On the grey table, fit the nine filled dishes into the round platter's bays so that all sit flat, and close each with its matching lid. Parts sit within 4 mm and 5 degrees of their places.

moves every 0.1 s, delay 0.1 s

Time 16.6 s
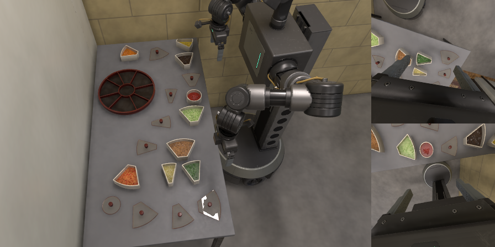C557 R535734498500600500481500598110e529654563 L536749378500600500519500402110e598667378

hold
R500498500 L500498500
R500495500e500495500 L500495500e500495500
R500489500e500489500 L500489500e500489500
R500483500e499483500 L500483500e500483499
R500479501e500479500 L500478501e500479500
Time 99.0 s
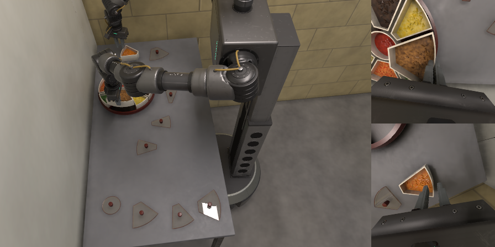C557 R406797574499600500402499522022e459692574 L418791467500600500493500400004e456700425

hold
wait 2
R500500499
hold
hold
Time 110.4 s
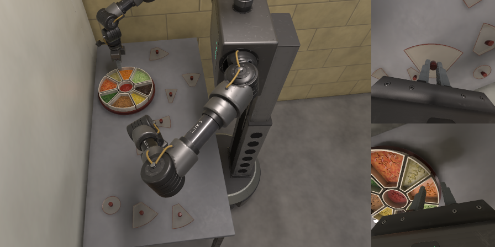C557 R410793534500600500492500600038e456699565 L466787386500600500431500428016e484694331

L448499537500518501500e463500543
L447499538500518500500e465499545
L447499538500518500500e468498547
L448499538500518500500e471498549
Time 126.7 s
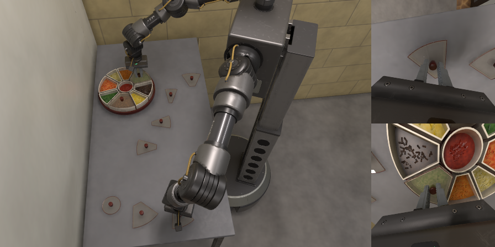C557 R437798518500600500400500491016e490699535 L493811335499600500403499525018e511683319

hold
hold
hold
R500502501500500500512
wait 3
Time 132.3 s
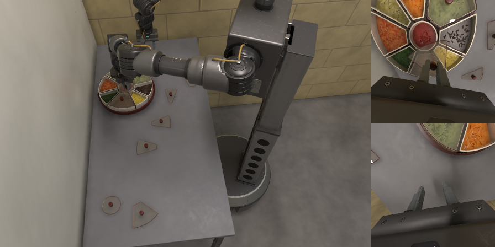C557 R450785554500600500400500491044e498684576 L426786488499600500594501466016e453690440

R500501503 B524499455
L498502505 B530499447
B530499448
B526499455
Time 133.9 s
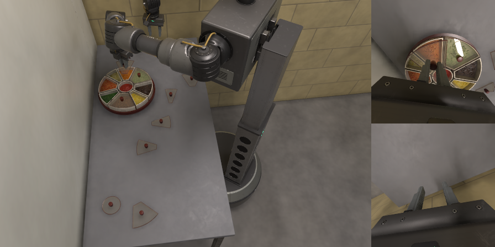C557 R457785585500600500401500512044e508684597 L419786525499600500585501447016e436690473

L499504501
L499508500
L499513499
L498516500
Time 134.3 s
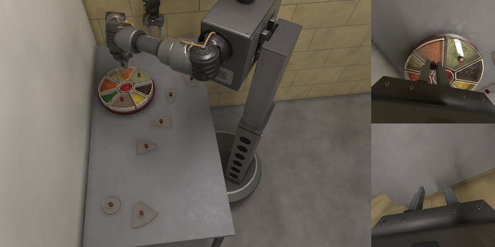C557 R456785586500600500401500512044e508684597 L418789526499600500585501447016e436690474

L499515500500499500500
L499511501
hold
L500502500
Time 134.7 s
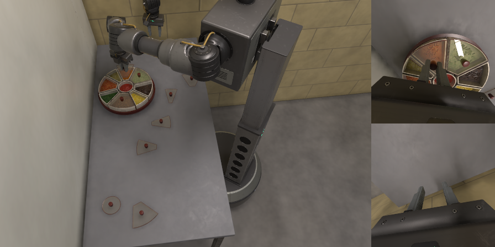C557 R456785585500600500401500512044e508684597 L418794526499600500586501448016e438695475

hold
hold
L501503499
L502506499500501500500
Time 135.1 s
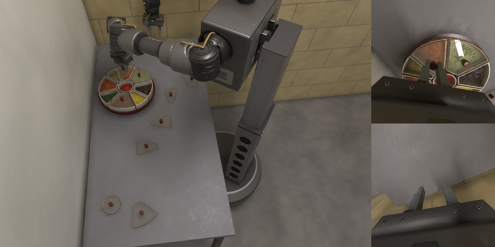C557 R456785585500600500401500512044e508684597 L418794526499600500586501448016e438695476

L502508499
L501508500
L500508500
L500507500
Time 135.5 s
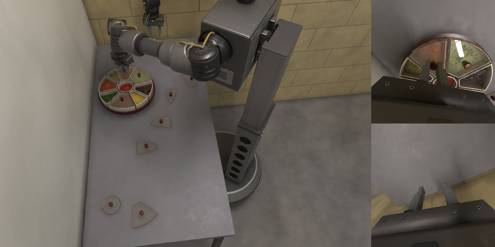C557 R456785585500600500401500512044e508684597 L418797525499600500585501448016e439697476

hold
hold
L500503500500500500512
hold
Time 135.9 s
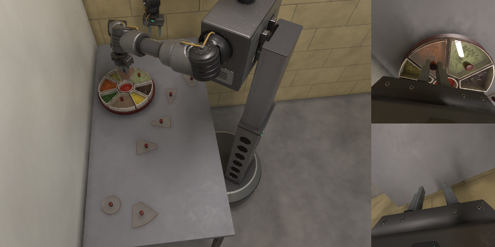C557 R457785585500600500401500512044e508684597 L418798525500600500585500447016e440698476

hold
hold
L500500500500500501516
L500495500
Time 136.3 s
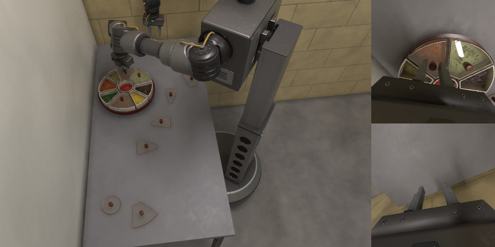C557 R457785585500600500401500512044e508684597 L418799525500600500585500447035e440699477

L500487499
L501473497
L506466492500498500500
L515471477500495500500
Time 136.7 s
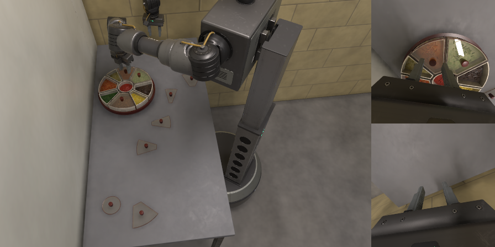C557 R456785585500600500401500512044e508684597 L419792525499600500585501448044e437695475

L527484461500493499500
L533495450500491499500
L534499447500491499494
L535502446500490500500
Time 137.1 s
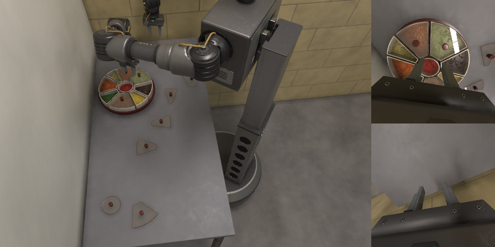C557 R456785585500600500401500512044e508684597 L429786510499600500590501456044e428689458

L536503447500490500500
L537503448500490499500
L537503447500490499500
L536503446499490499500
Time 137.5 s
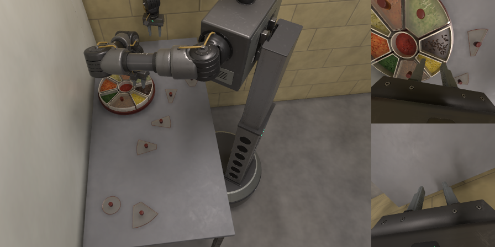C557 R456785585500600500401500512044e508684597 L443787489499600501595502469038e423691440

L536503447499491499500e497506467
L535502447499491499500e499506470
L535503448500490500500e501509471
L534507450500491500500
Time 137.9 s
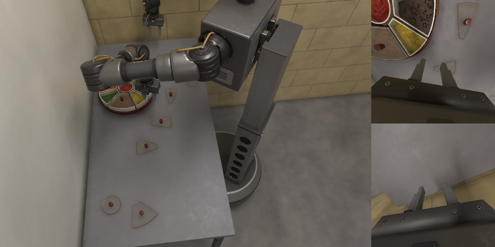C557 R456785585500600500401500512044e508684597 L457788468499600501598501482038e423694427

L532512455500492499500
L522522468499494499500
L512529482
L504528493
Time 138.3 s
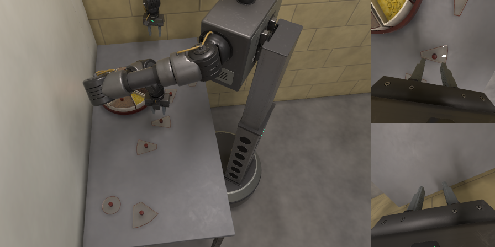C557 R457785585500600500401500512044e508684597 L468794453499600500600501492038e425702416

L501520498500500500500
L500510500
hold
hold
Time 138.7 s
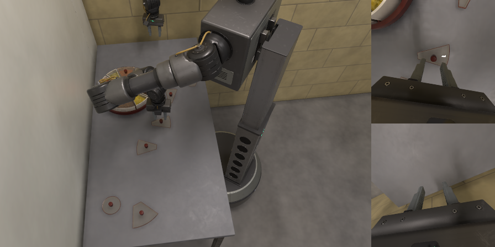C557 R456785585500600500401500512044e508684597 L469801452499600500600501492038e427709413

hold
hold
L500500501
L500499501
L500499501
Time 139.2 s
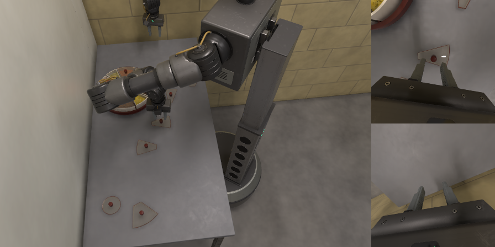C557 R456785585500600500401500512044e508684597 L469801452499600500600501492038e427709413

hold
hold
L500505500
L500510501
L500518500
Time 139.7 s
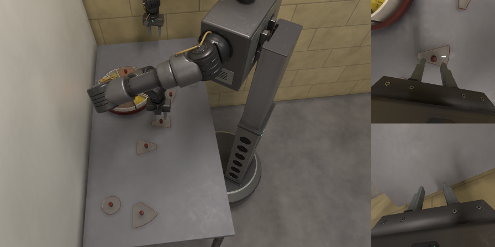C557 R456785585500600500401500512044e508684597 L469801452499600500600501492038e427709413

L501522500
L501521500
L500515500
L500508500
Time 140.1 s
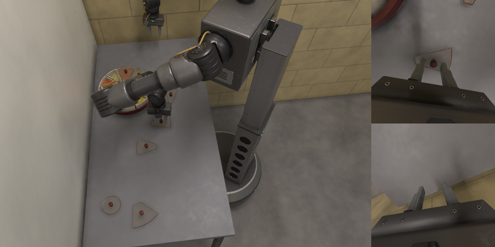C557 R456785585500600500401500512044e508684597 L469809452499600500600501492038e430714412

hold
L500500501
L500499500500500500462
hold
hold
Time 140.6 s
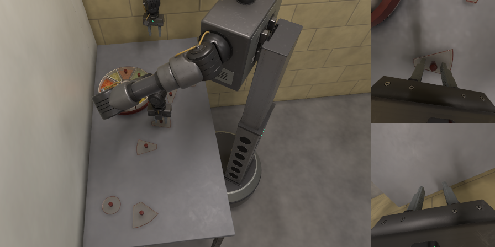C557 R456785585500600500401500512044e508684597 L469811452499600500600501492038e430715411

hold
hold
hold
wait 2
L500494501
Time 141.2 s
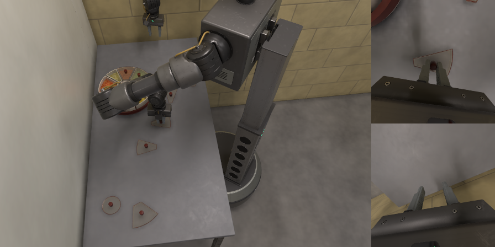C557 R456785585500600500401500512044e508684597 L469811452499600500600501492016e430715411

L500485501e494489505
L500471500e490480508
L500460500e488472511
L496453505500504500500e487465515
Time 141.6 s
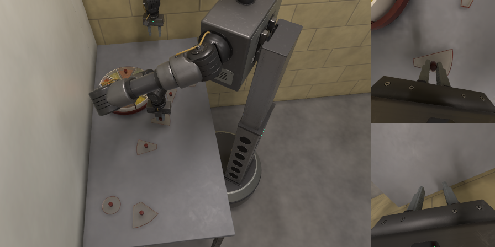C557 R456785585500600500401500512044e508684597 L469803452499600501600501492016e428712412

L488453512499510500500e485455521
L475467525499521500500e487455523
L463482537499530500500e492466520
L456493545499536500500e496480519
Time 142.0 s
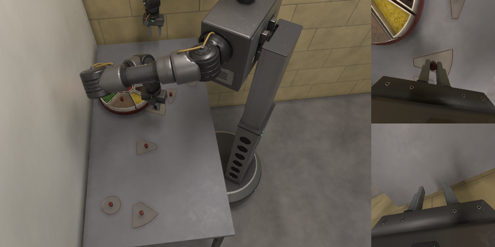C557 R457785585500600500401500512044e508684597 L462788459499600500596501473016e423696419

L455497546500537500500e498486520
L455499546500538500500
L458500543501536500500
L468508533501528501500
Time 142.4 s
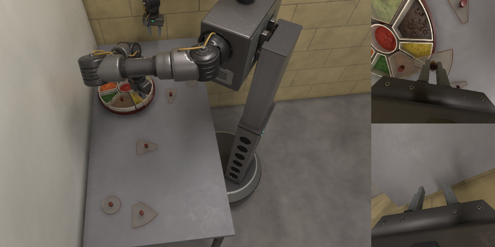C557 R456785585500600500401500512044e508684597 L444787477500600500571500429016e422689428

L480517520501517501500e503512513
L491519509500508501500e503516507
L497514503
L500507500
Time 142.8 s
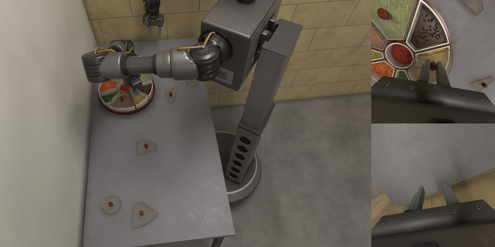C557 R456785585500600500401500512044e508684597 L437793484499600500554501416016e423692434

L500503499500500500500
hold
hold
hold
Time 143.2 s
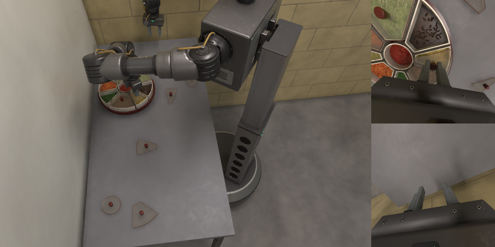C557 R456785585500600500401500512044e508684597 L436794484499600500554501416016e423693434

hold
hold
L501500499
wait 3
L500503501500501500500
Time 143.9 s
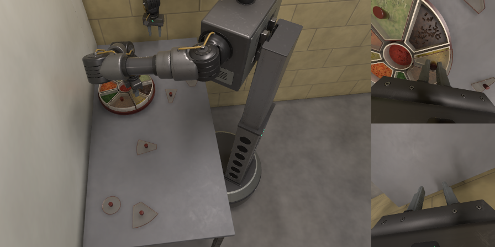C557 R456785585500600500401500512044e508684597 L437794484499600500554501416016e423693434

L500506502
L500508502
L500508501
L500508500
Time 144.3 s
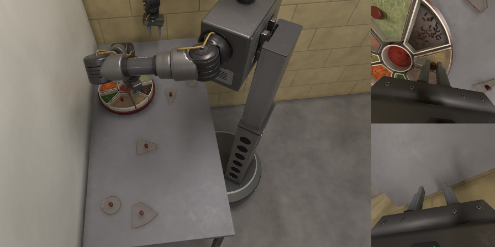C557 R456785585500600500401500512044e508684597 L437796485499600500553500415016e423695435

L500507500
L501505500
hold
hold
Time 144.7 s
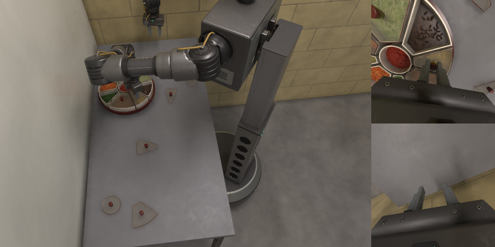C557 R457785585500600500401500512044e508684597 L436798485499600500553501415016e423696435

hold
L501502500500500500512
hold
hold
L500501500
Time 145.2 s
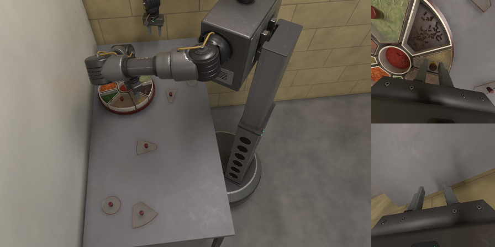C557 R456785585500600500401500512044e508684597 L437799485499600500553500415028e424697435

L500497500500500500516
L500491500
L501479497
L502466492500499500500
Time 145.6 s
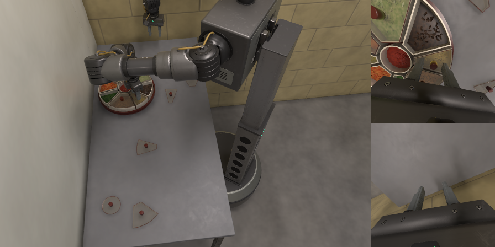C557 R456785585500600500401500512044e508684597 L437797485499600500553500415044e423696435

L505466478500496500500
L509480458500493500500
L513494442500490500500
L515500435500489500500
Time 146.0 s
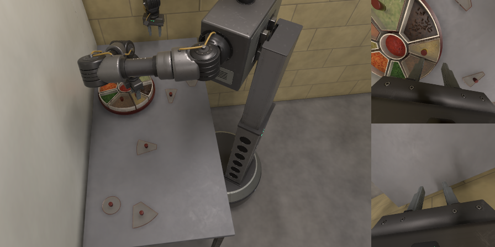C557 R457785586500600500401500512044e508684597 L439786474499600500558501419044e422689426

L515502434500489499494
L515503435500489499500e512499437
L515503436500489500500
L515502437500489500500
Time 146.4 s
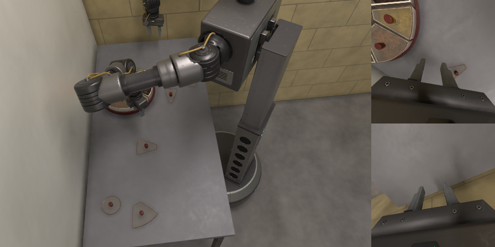C557 R456785585500600500401500512044e508684597 L445787448499600501570501429038e425689401

L516504437500489500500
L515507438500489500500
L512515448499491499500
L507526466499494499500
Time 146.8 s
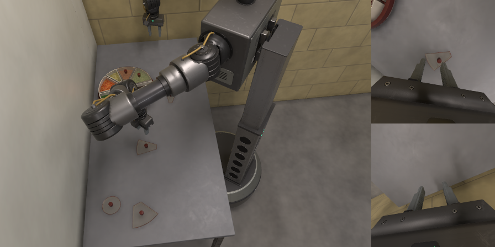C557 R456785585500600500401500512044e508684597 L451789423499600501580501440038e436689374

L503531484
L501526496
L500516500
hold
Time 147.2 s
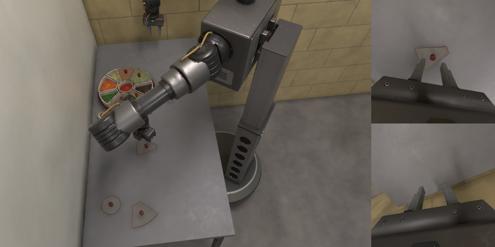C557 R456785585500600500401500512044e508684597 L453800417500600500582500443038e441693367

hold
hold
hold
hold
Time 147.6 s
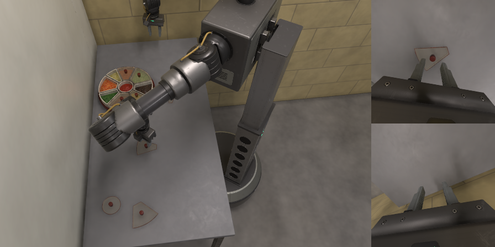C557 R457785585500600500401500512044e508684597 L453801416500600500582500443038e441694367

hold
L500500501
hold
hold
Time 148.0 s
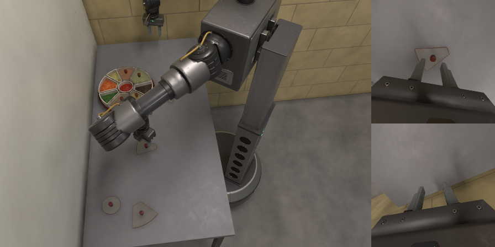C557 R456785585500600500401500512044e508684597 L453801417500600500582500443038e441694368

hold
L500505501
L501510501e496502505
L501518501
L501523500
